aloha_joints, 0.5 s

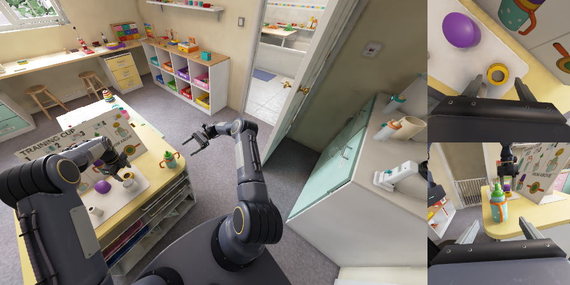R joints 29 72 9 52 40 90 51, 574 -191 72, -7 98 -21, 100 7 0, 90. L joints -14 61 -19 64 -4 57 57, 611 159 57, 0 0 -100, 77 -64 0, 72. Torso joints 499. Base. Camera 41 -42 730, 56 -35 -75, -53 -85 0
[-0.242, 1.063, -0.325, 1.125, -0.077, 1.003, 1.000, 0.66, 0.499, 1.262, 0.151, 0.901, 0.703, 1.578, 0.884, 0.82, 0.499, 0.000, 0.000, 0.000]

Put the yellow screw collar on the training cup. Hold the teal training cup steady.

[-0.219, 1.118, -0.323, 1.129, -0.074, 0.942, 0.997, 0.62, 0.416, 1.284, 0.181, 1.043, 0.739, 1.390, 0.834, 0.65, 0.499, 0.000, 0.000, 0.000]
